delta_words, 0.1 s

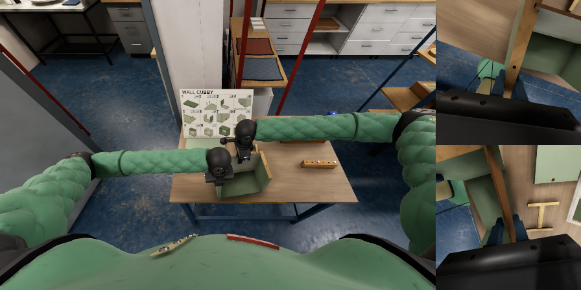R 102 695 407, -3 100 0, -16 0 99, 22. L 3 704 288, 0 100 0, 99 0 15, 16. Base. Head 0 54. Camera 859, 0 82 57, 100 0 0

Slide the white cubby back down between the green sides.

R right 0 tipaway 0 L right 0 tipright 1 open 24 B500500500
